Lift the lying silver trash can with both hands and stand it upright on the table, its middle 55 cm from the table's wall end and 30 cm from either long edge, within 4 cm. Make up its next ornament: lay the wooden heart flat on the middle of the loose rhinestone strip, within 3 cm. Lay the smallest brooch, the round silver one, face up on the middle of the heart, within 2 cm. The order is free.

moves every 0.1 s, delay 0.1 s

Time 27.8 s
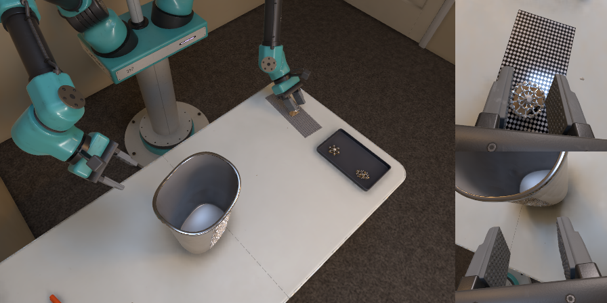C557 R448666341567573489461523411050 L569734451551566445426500432036

L500509499500500500516
hold
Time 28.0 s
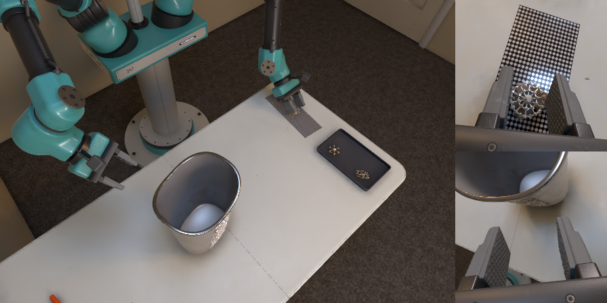C557 R448666341567573489461523411050 L570737451551566445426500432036

L500502500
hold
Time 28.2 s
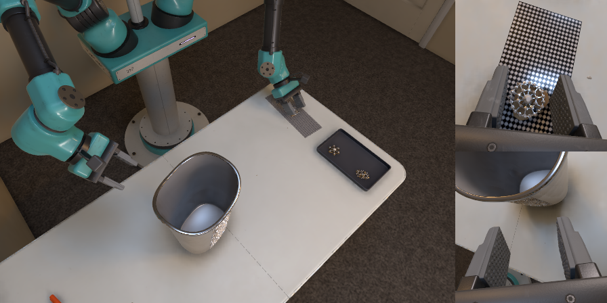C557 R448666341567573489461523411050 L570737450551566445426500432049

hold
hold
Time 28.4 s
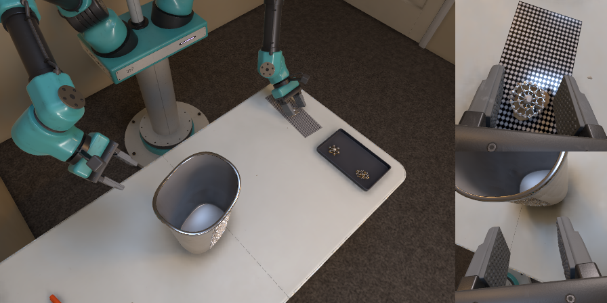C557 R448666341567573489461523411050 L570738450551566445426500432052

L500487500500500500504
L499474500500500500511
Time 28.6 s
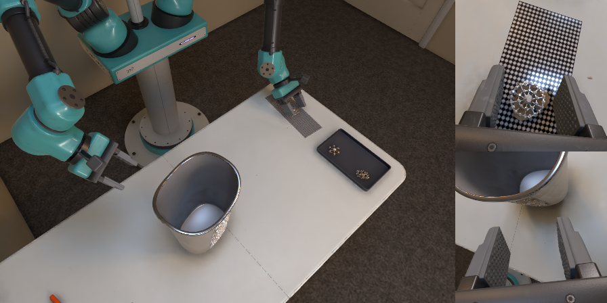C557 R448666341567573489461523411050 L569737451551566445426500432052

L494464500
L487459500500500500507
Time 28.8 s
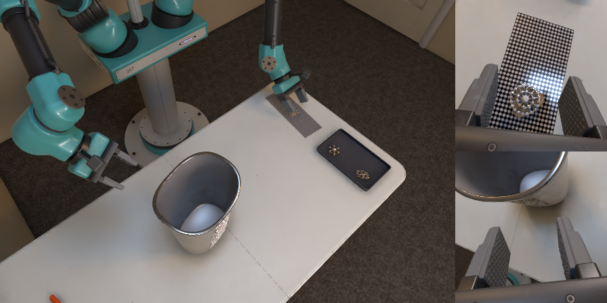C557 R448666341567573489461523411050 L569730450551566445427500432063

L476458500
L467460500500500500510
